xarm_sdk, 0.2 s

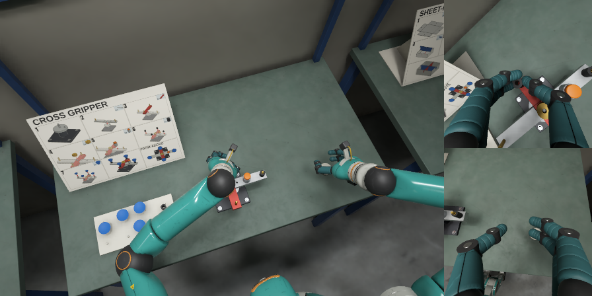R 466 -301 171, 62 8 -78, 13 -99 0, 36, tips 0 -27 146, 12 26 146, -12 26 147. L 574 -1 140, 56 -22 -80, -64 -72 -25, 4, tips 0 15 145, 12 -1 144, -12 -13 146. Base. Camera 198 133 1108, 39 -13 -91, -30 -95 1
right.set_servo_cartesian([465.9, -301.1, 170.7, 179.8, -38.4, 7.5])
right.set_gripper_position(245)
right.move_thumb(0.0, -27.3, 145.7)
right.move_index(11.5, 26.3, 146.5)
right.move_middle(-11.5, 26.0, 146.6)
left.set_servo_cartesian([573.6, -1.1, 139.7, -162.5, -33.0, -51.6])
left.set_gripper_position(29)
left.move_thumb(0.0, 14.5, 144.6)
left.move_index(11.5, -1.3, 144.0)
left.move_middle(-11.5, -12.6, 146.5)
base.move(0.0, 0.0, 0.0)

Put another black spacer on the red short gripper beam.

right.set_servo_cartesian([465.7, -301.0, 170.5, 179.8, -38.4, 7.5])
right.set_gripper_position(247)
right.move_index(11.5, 26.0, 146.4)
right.move_middle(-11.5, 25.9, 146.7)
left.set_servo_cartesian([573.4, -2.7, 135.7, -162.2, -33.7, -51.7])
left.set_gripper_position(0)
left.move_thumb(0.0, 8.6, 142.3)
left.move_index(11.5, -1.4, 143.5)
left.move_middle(-11.5, -4.3, 143.5)
base.move(0.0, -0.1, 0.0)
